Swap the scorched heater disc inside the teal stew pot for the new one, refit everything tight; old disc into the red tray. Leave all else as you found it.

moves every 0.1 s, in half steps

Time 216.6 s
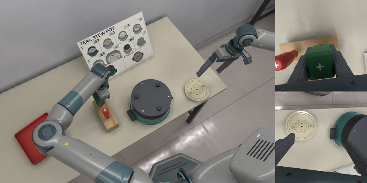C565 R591745387468594488412466467128e694696375 L449775360482598489449500586042e426690292

L500474497
L500450497
L501420499
L501400499
L501386499e504446498
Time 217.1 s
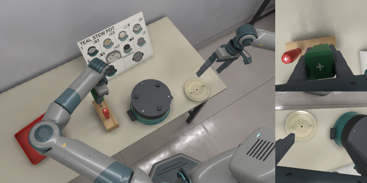C565 R591745387468594488412466467128e694696375 L449762361482598490449499586042e426686290

L506384497500504500500e504444496
L531402490499530499500e507450501
L559426486500558500500
L578446482500580500500
L586454481500588500500
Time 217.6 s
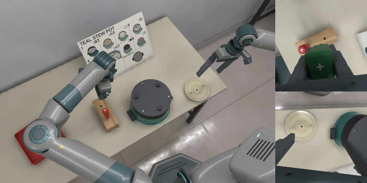C565 R591745387468594488412466467128e694696375 L458744359479598497480499598042e427676289

L588458481499590499500
L591458480499590499500
L591458480500590500500e510476509
L593458479500592500500e512474511
L593460479500592500500e513474512
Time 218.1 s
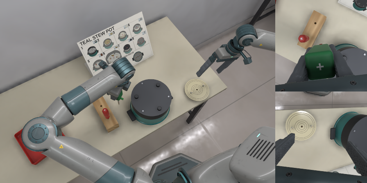C565 R591745387468594488412466467128e694696375 L478736355481598511547499588042e428671290

L593462479500590500500
L594470477499590499500
L594474477499590499500
L594484477500590500500
L592492476500590500500e514502526
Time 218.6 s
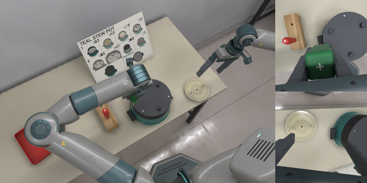C565 R591745387468594488412466467128e694696375 L496731352490598519589500546042e431668293

L594510477500590500500e518508533
L590522476500586500500
L563522482500560500500
L532510489499532499500
hold
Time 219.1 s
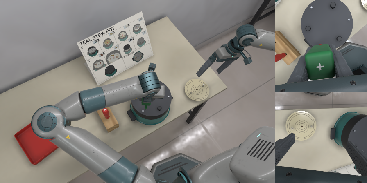C565 R591745387468594488412466467128e694696375 L512734348501598521600500494042e434670299

L501498496
hold
hold
L487504502501500501500
L475512507
L476520505
